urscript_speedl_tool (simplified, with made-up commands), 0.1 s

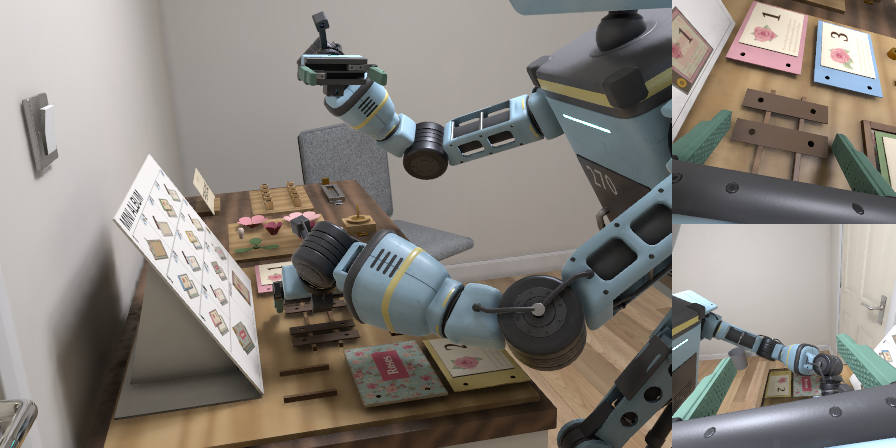R 12 100 1152, 23 9 -97, -97 -9 -24, 110. L -66 452 1048, -13 65 74, 99 1 17, 110. Base. Camera 482, -2 29 96, 100 7 0

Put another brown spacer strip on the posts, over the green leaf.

right: speedl(in_tool([0.000, 0.000, 0.000, 0.00, 0.00, 0.00]), a=5)
right: rq_move(0)
left: speedl(in_tool([0.000, 0.000, 0.000, 0.00, 0.00, 0.00]), a=5)
left: rq_move(16)
set_base([0.000, 0.000, 0.00])
